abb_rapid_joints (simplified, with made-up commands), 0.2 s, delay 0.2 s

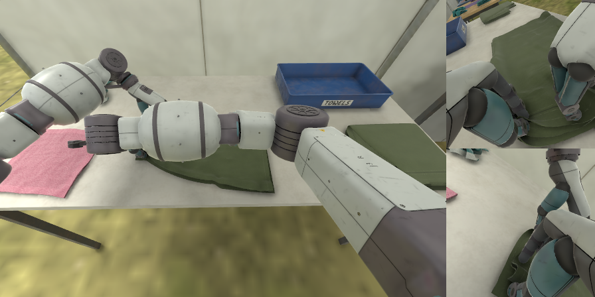R joints 99 0 -89 98 27 -97 92, 638 286 24, 8 1 -100, 100 1 8, 22, tips 21 29 153, 22 88 154, 9 54 87. L joints 91 44 -60 74 107 -88 -67, 751 259 24, -19 -1 -98, 7 100 -2, 0, tips 23 -53 151, 29 -71 154, 6 -68 153. Torso joints 392. Base. Head 0 52. Camera 224 -1 536, 62 0 -78, 0 -100 0
T_ROB_R: MoveAbsJ [99.0,0.5,-89.1,98.5,27.0,-96.8,92.3], v10, fine, tool0;
T_ROB_R: g_MoveTo 21.7;
T_ROB_R: Set_thumb [20.9,29.0,152.8];
T_ROB_R: Set_index [22.2,88.1,154.3];
T_ROB_R: Set_middle [9.0,54.2,86.7];
T_ROB_L: MoveAbsJ [91.3,44.5,-60.3,74.3,107.5,-87.7,-66.8], v10, fine, tool0;
T_ROB_L: g_MoveTo 0.0;
T_ROB_L: Set_thumb [23.3,-52.8,151.4];
T_ROB_L: Set_index [29.5,-70.6,153.9];
T_ROB_L: Set_middle [6.3,-68.1,152.8];
Set_torso [392.3];
Set_base [0.0,0.0,0.0];
Set_head [-0.1,51.6];

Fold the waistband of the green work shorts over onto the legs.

T_ROB_R: MoveAbsJ [98.9,0.5,-89.8,98.1,25.7,-96.3,92.5], v20, fine, tool0;
T_ROB_R: g_MoveTo 15.6;
T_ROB_R: Set_thumb [22.0,35.2,151.6];
T_ROB_R: Set_index [23.2,82.1,153.3];
T_ROB_R: Set_middle [8.8,53.9,89.4];
T_ROB_L: MoveAbsJ [91.2,44.3,-60.5,73.9,107.3,-87.8,-66.9], v20, fine, tool0;
T_ROB_L: Set_thumb [24.3,-69.8,144.1];
T_ROB_L: Set_index [29.2,-56.5,148.4];
T_ROB_L: Set_middle [5.9,-63.8,151.4];
Set_base [0.0,-0.1,0.0];
Set_head [-0.2,51.6];
